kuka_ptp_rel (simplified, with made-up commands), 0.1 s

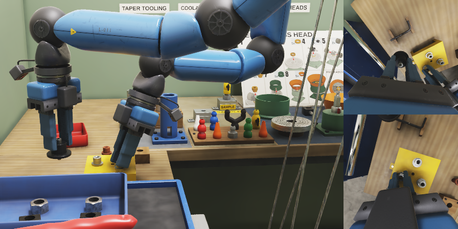R joints -22 -1 99 -1 -74 0, 491 -52 73, 39 15 -91, 37 -93 1, 17. L joints -23 40 54 0 -94 155, 618 -7 138, 0 0 -100, -74 -68 0, 29. Torso joints 817. Base. Camera 576 906 438, -19 -94 -27, -98 20 0

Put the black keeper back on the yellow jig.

R: GRIP(36.5)
L: PTP_REL {A1 0.00, A2 0.02, A3 -0.05, A4 0.00, A5 0.02, A6 0.00}
L: GRIP(0.0)
